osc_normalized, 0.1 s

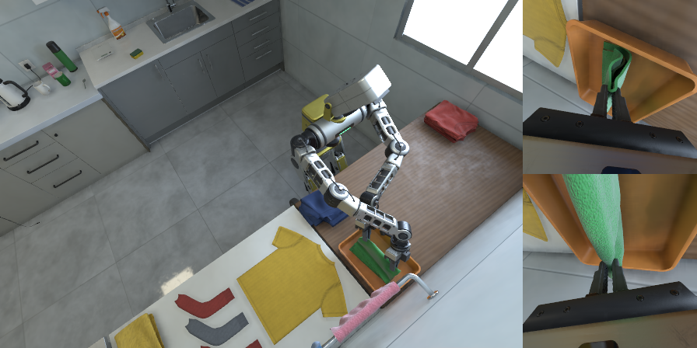R 686 -210 114, 40 -31 -86, 0 94 -34, 9. L 527 -209 113, 48 -30 -82, 0 94 -34, 10. Base. Camera 627 -669 1345, -49 18 -86, 55 82 -14

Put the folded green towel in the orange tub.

[-0.001, 0.002, -0.005, 0.005, -0.006, -0.001, 0.90, -0.001, 0.001, -0.004, 0.004, 0.001, 0.000, 0.91, 0.000, 0.000, 0.000]
